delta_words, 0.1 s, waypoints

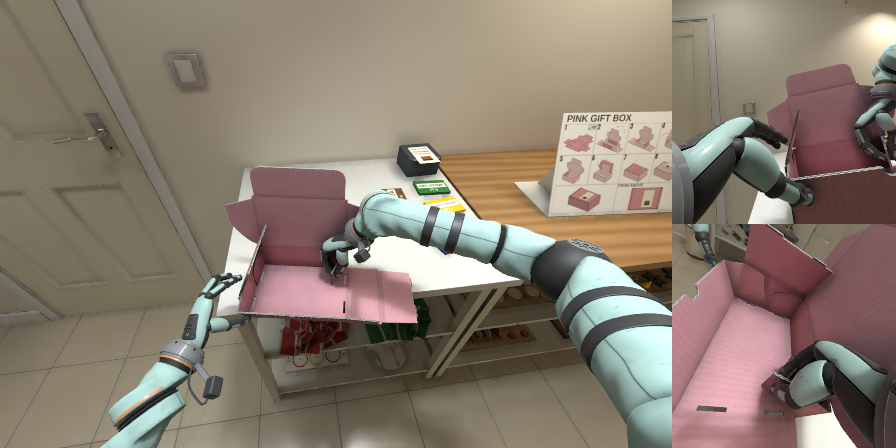R 4 510 387, 2 97 -22, -85 13 51, 0, tips 14 35 102, 17 44 103, 2 44 102. L -181 469 291, 53 50 69, 29 66 -70, 67, tips 12 1 105, 17 -78 107, 3 -80 105. Base. Head -8 38. Camera 1411, 1 68 73, 100 -1 0

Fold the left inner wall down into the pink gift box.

R right 1 down 11 tipnear 1t505531481i499481489m502492497 L right 5 up 4 away 7 tipaway 8 cw 6 tipleft 2 close 1t500497500i500496499m500504500 B500500500 E498496
